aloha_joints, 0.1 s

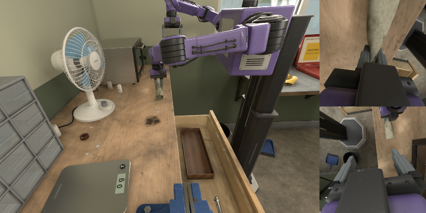R joints 130 76 70 123 -23 -103 -18, 387 -221 442, -3 37 -93, 99 15 3, 94. L joints 85 11 79 86 -67 -92 25, 464 -40 195, 0 0 -100, -98 -18 0, 20. Torso joints 816. Base. Camera 340 810 592, 13 -84 -53, -99 -11 -5
[1.477, 0.184, 1.375, 1.504, -1.173, -1.614, 0.428, 0.22, 2.261, 1.327, 1.230, 2.154, -0.410, -1.804, -0.321, 1.00, 0.816, 0.000, 0.000, 0.000]

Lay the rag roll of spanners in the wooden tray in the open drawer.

[1.567, 0.270, 1.399, 1.625, -1.080, -1.676, 0.473, 0.11, 2.270, 1.322, 1.234, 2.149, -0.396, -1.814, -0.313, 1.00, 0.812, 0.000, 0.000, 0.000]
